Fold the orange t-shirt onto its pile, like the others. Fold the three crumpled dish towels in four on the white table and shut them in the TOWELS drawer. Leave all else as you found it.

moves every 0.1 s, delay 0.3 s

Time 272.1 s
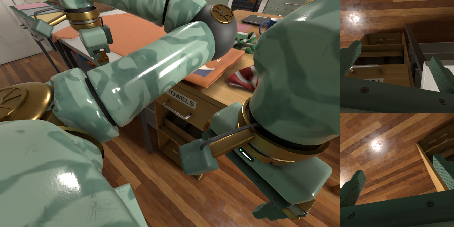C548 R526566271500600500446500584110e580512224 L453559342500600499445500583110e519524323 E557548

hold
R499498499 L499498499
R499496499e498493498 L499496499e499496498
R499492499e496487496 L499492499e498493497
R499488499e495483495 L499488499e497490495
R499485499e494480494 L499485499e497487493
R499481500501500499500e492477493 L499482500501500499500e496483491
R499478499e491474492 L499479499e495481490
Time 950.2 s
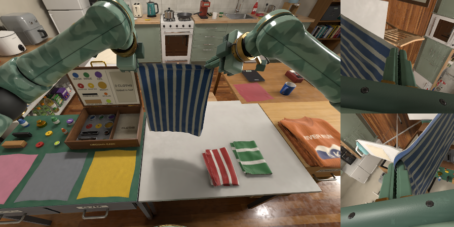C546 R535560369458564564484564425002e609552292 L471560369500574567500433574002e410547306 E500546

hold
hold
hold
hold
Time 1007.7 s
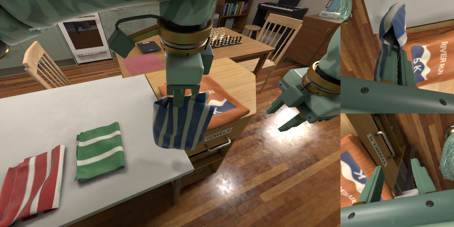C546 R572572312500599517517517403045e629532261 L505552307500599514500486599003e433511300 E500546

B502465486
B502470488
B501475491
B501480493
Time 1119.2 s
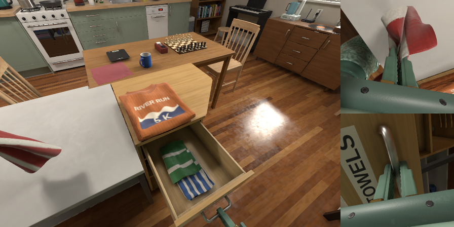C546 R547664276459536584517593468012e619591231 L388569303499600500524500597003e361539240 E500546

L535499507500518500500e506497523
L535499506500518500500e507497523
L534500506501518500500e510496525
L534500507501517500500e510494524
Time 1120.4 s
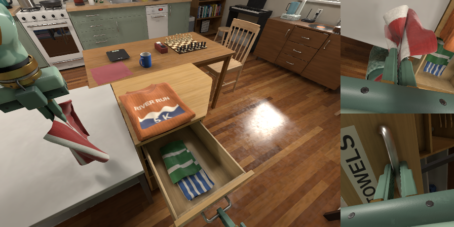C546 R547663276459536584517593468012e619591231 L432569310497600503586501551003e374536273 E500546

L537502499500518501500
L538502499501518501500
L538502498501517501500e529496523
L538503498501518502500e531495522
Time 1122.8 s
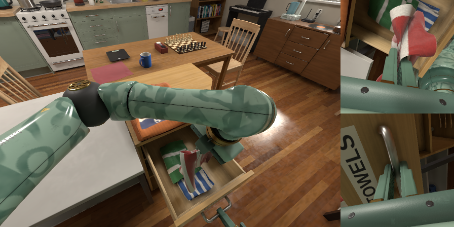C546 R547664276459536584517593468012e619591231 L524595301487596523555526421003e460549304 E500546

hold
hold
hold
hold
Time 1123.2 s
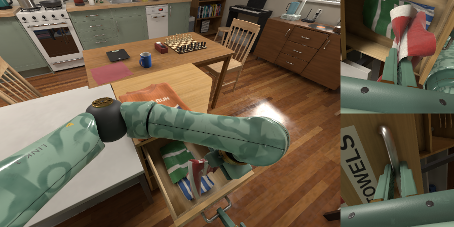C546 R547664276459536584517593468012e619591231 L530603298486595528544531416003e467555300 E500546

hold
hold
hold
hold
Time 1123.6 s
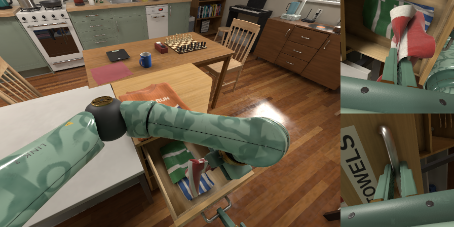C546 R547663276459536584517593468012e619591231 L531603298487595528544531415003e467554300 E500546

hold
hold
hold
hold
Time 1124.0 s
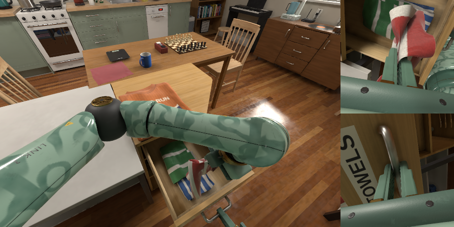C546 R547663276459536584517593468012e619591231 L530603298487595528544531415003e467554300 E500546

hold
hold
hold
hold
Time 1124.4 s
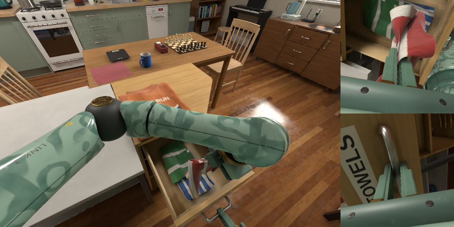C546 R547663276459536584517593468012e619591231 L530603298487595528544531415003e467554300 E500546

hold
hold
hold
hold
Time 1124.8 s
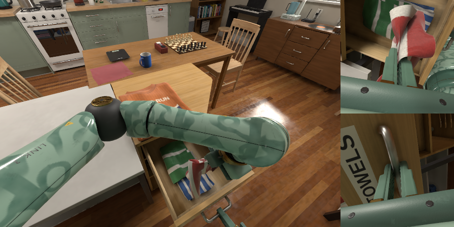C546 R547663276459536584517593468012e619591231 L530603298487595528544531415003e467554300 E500546

hold
hold
L501500499500503501500
L502501498500505502500
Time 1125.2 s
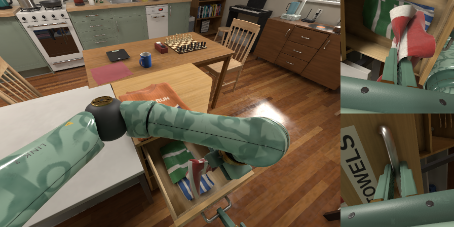C546 R547663276459536584517593468012e619591231 L530603298487595528544531415003e467554300 E500546

L503503498500507503500
L504504498500508504500
L504505498500509504500
L503506498501510504500
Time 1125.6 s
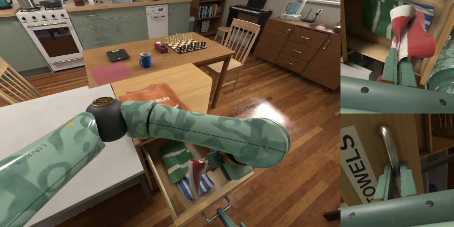C546 R547663276459536584517593468012e619591231 L531603298487595528540531414003e468555300 E500546

L502507499501510503500e503500499
L501507499500509503500
L501507500500509504500
L500509500500509504500
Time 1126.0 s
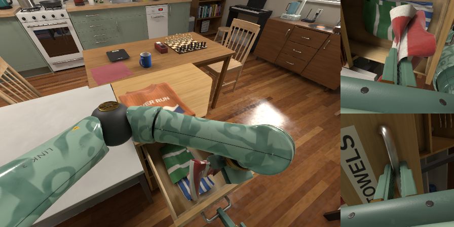C546 R547663276459536584517593468012e619591231 L532605297485594530527534410003e470557299 E500546

L499511502501506503500
L497514504502503502500
L496515506503502502500
L496515507503502502500
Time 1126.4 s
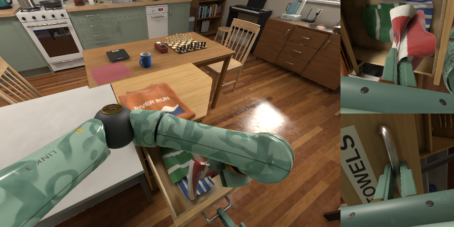C546 R547663276459536584517593468012e619591231 L533608297485593533513535407003e471558298 E500546

L496513508502500501500
L495512509502498500500
L494511510502498500500
L493510510502497499500
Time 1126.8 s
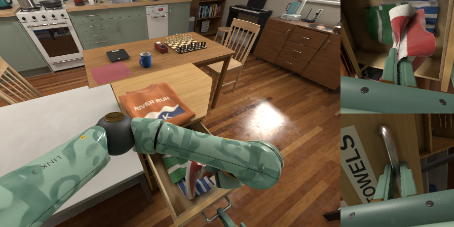C546 R547663276459536584517593468012e619591231 L532615299483591537509539408003e470563297 E500546

L494510511501496499500
L494510511501496498500
L494510511501496498500
L494510510501496498500
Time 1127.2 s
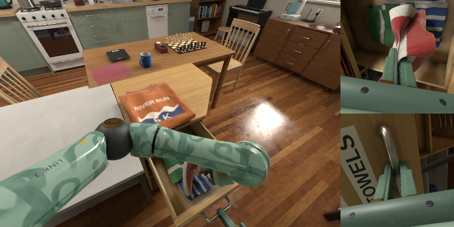C546 R547663276459536584517593468012e619591231 L530620304482591538512541410003e468567296 E500546

L494510510501495497500
L494509511501495497500
L495507509500496498500
L497505506500498499500
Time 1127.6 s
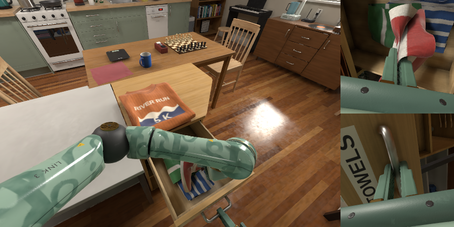C546 R547663276459536584517593468012e619591231 L527624308482591538519541411003e465570296 E500546

L498502502500499499500
hold
hold
hold
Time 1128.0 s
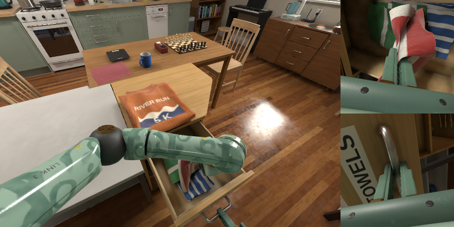C546 R547663276459536584517593468012e619591231 L526628312482591537526541412003e462573296 E500546

hold
hold
hold
L498500504501499500500
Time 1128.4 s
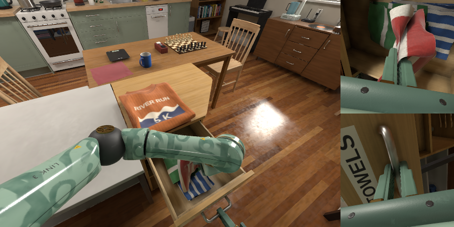C546 R547663276459536584517593468012e619591231 L525628312483591537526541412003e462573296 E500546

L496501508501498500500
L494503511501497499500
L494504513501497499500
L493504514502497499500
L493504514502497499500
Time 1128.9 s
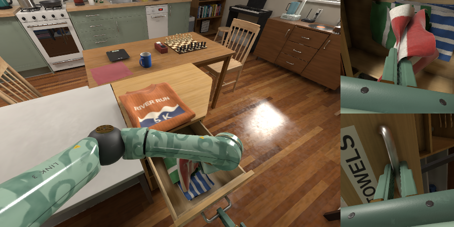C546 R547663276459536584517593468012e619591231 L524628314482591537528541413003e462573296 E500546

L493505514502497499500
L493507513501497499500
L493508513501498499500
L493508513502498499500
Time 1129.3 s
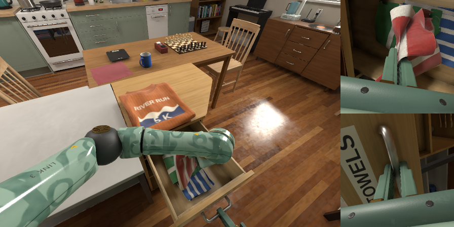C546 R547663276459536584517593468012e619591231 L522630320482590538533542416003e459574296 E500546

L493509512502498499500
L493510511501498500500
L493510511501498500500
L494510510501498499500
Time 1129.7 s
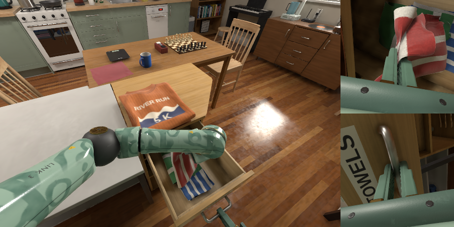C546 R547663276459536584517593468012e619591231 L519634326481590539536544418003e457575296 E500546

L494512510
L495512510501499499500
L495512509
L495513508500499499500
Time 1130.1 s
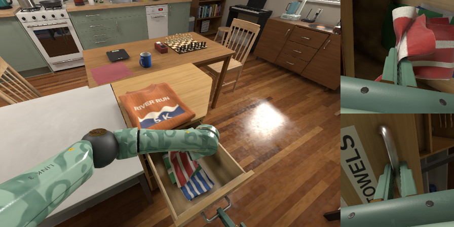C546 R547663276459536584517593468012e619591231 L516639331481590540539544419003e456576296 E500546

L495514508
L496514507
L497513507500500500500
L497513506
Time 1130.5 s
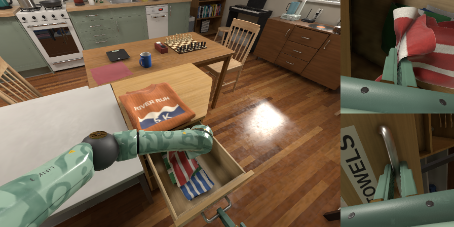C546 R547663276459536584517593468012e619591231 L514645334481590539541544420003e456578295 E500546

L497511505499500499500
L498509503
hold
hold
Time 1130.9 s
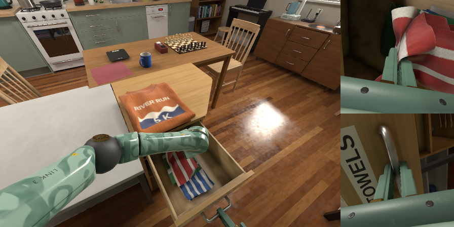C546 R547663276459536584517593468012e619591231 L513650337481590539541543420003e457579294 E500546

hold
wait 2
L500494498
L501488496
L503482493
